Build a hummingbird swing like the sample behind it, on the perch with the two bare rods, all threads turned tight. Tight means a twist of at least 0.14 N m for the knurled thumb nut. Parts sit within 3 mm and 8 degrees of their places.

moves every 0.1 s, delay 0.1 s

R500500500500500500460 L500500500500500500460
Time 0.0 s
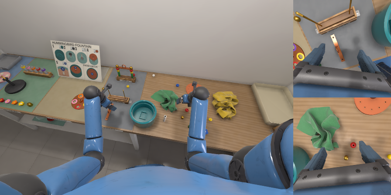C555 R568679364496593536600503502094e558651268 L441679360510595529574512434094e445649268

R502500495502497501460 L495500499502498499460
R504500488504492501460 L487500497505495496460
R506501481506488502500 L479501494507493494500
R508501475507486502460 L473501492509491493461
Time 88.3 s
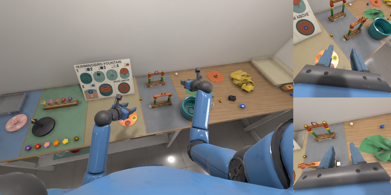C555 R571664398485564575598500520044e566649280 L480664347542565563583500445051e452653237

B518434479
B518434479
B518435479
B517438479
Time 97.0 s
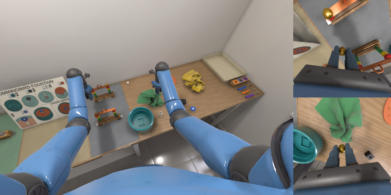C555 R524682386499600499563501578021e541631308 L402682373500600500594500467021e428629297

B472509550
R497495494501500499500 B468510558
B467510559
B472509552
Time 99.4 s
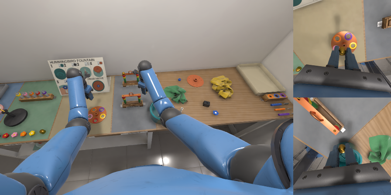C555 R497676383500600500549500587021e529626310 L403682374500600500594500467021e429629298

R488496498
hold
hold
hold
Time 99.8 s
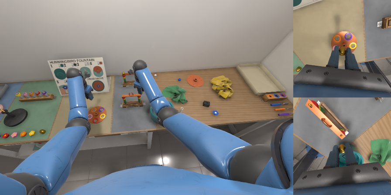C555 R494675383500600500548500588021e528626311 L403681374500600500594500467021e428629298

R495505503
R490510506
R488510507500499500500
R490510506
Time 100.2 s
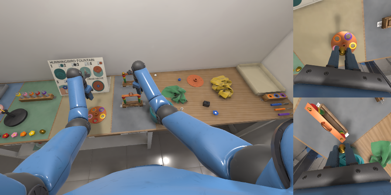C555 R490678385500600499547500588021e525622313 L403681374500600500594500467021e428629298

R494509503
R498509501
R500507500
R501506500
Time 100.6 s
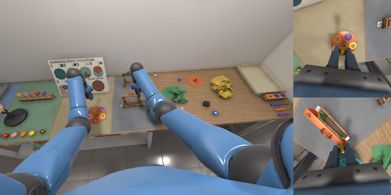C555 R489682386500600500547500588021e524621314 L403682374500600500594500467021e428629298

R501506500
R500505500
hold
R500501499
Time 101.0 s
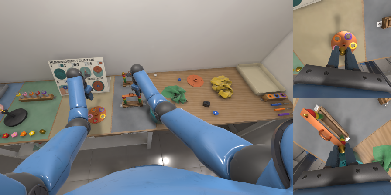C555 R489685386500600500547500588021e524620314 L403682374500600500594500467021e429629298

hold
hold
R500499500
hold
hold
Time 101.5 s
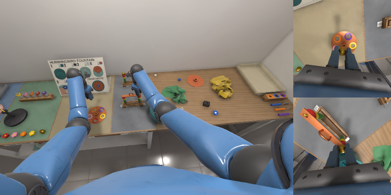C555 R489684386500600500547500588021e524620314 L403682374500600500594500467021e428629298

hold
R500500499500500500512
hold
hold
hold
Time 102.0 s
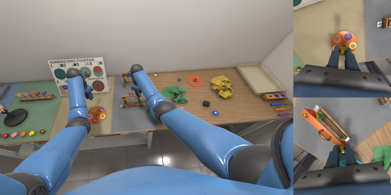C555 R489685386500600500547500588030e524620314 L403681374500600500594500467021e428629298

R500499500
hold
R500499500500492500500
R500500500500472500500
R500501499500456500500
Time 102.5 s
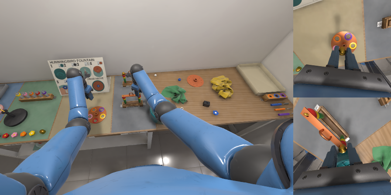C555 R489684386500600500537500593033e524620315 L403682374500600500594500467021e428629298

R500500499500450501500
R500500500500449501500
R500500500501449500500
R500499500501449500500
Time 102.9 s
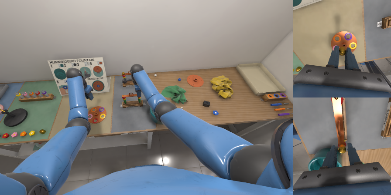C555 R488685386500600500463500593033e524621314 L403682374500600500594500467021e428629298

R500499499500449500500
R500499500500449500500
R500500500500449500500
R500500500500449500500
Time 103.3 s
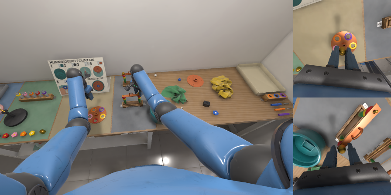C555 R488685386500600500408500540033e524621314 L403681374500600500594500467021e428629298

R500499500500449500500
R500499499500449500500
R501500499500449500500
R501500499500449500500
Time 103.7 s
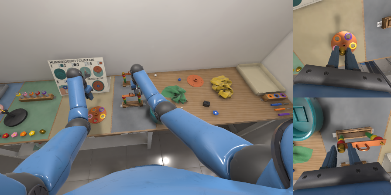C555 R488685386500600500407499464033e524620314 L403682374500600500594500467021e428629298

R500499500501449500500
R500499500501449500500
R500500500500449500500
R500500500500450500500
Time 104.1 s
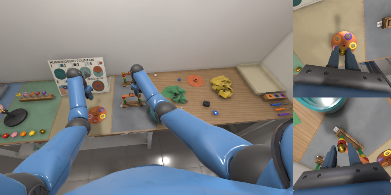C555 R488685386500600500459500409033e524620314 L403681374500600500594500467021e428629298

R500500500500449500500
R500500499500449500500
R500499499501449500500
R500499499501449500500
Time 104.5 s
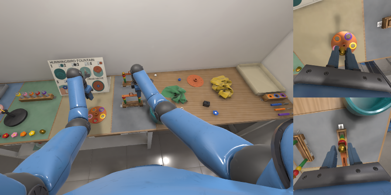C555 R488685386500600500535500406033e524621314 L403682374500600500594500467021e428629298

R500500500500449500500
R500500500500449500500
R500499500500449500500
R501499500500449500500
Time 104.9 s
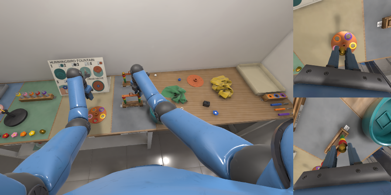C555 R488685386500600500591500458033e524620314 L403681374500600500594500467021e428629298

R500499500500449500500
R500500499501457500500
R500500499501477500500
hold
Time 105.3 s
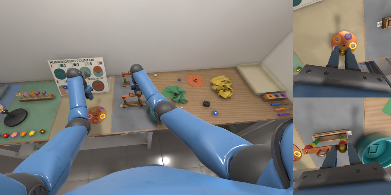C555 R488685385500600500597500524033e524621314 L403682374500600500594500467021e428629298

hold
R500500500500500500467
hold
R500499500
hold
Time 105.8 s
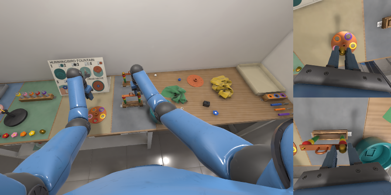C555 R488685386500600500597500526022e524621314 L403682374500600500594500467021e428629298

hold
hold
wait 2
R500499500500522500500
R500498500499544500500
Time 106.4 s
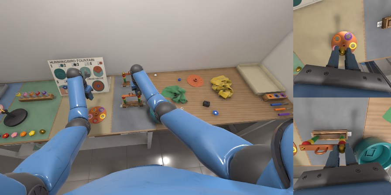C555 R488685386500600500598500521021e524620314 L403682374500600500594500467021e428629298

R500498500500551500500
R500499500500551500500
R500499499500551501500
R501499499500551501500
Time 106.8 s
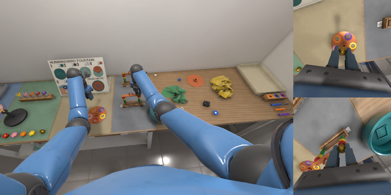C555 R488685386500600500585500447021e524620314 L403682374500600500594500467021e428629298

R501499499500551500500
R500499500500551500500
R500499500500551500500
R500499500500552500500
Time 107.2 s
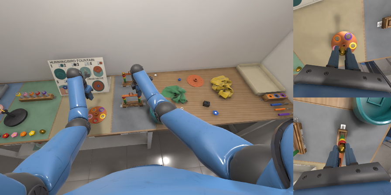C555 R488685386500600500523500403021e524620314 L403681374500600500594500467021e428629298

R500499500500552500500
R500499499500551500500
R500499499500551500500
R500499500500552500500
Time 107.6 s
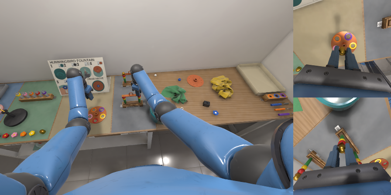C555 R489685386500600500448500415021e524621314 L403682374500600500594500467021e428629298

R500499500500551500500
R500499499500551500500
R500499499500552501500
R500499499500551501500
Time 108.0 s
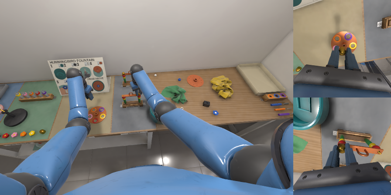C555 R489685386500600500403500477021e524621314 L403682374500600500594500467021e428629298

R500499500499551500500
R500498500499551500500
R500499499500552500500
R500499499500552501500
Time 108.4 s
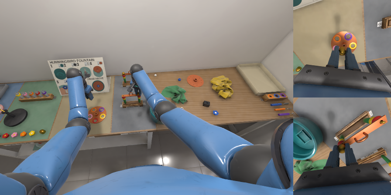C555 R488685386500600499415501552021e524620315 L403682374500600500594500467021e428629298

R500499499500551501500
R500499500500551500500
R500499500500551500500
R500499500500551500500
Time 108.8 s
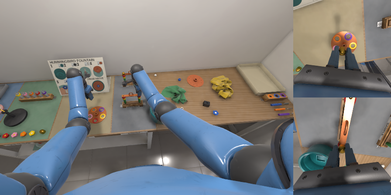C555 R488685386500600500477500597021e524620315 L403682374500600500594500467021e428629298

R500499499500551500500
R500499499500552500500
R500499499500552500500
R500499499500548500512
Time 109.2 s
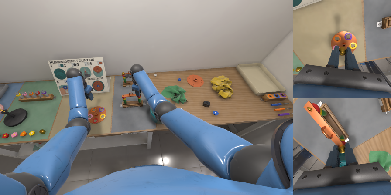C555 R488685386500600500552500585021e524621314 L403682374500600500594500467021e428629298

R500499499499529500500
R500499499499510500500
hold
hold
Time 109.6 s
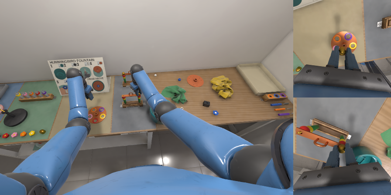C555 R488685386500600500579500561029e524620314 L403682374500600500594500467021e428629298

hold
R501499500500496500500
R501500500500478500500
R500500500500459500500
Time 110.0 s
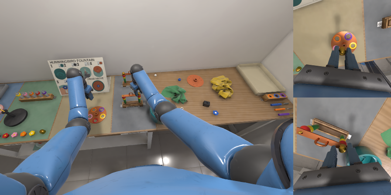C555 R488685386500600500574500567033e524620315 L403682374500600500594500467021e428629298

R500500500500451500500
R500499500500449500500
R500499499500449500500
R500500499500449501500
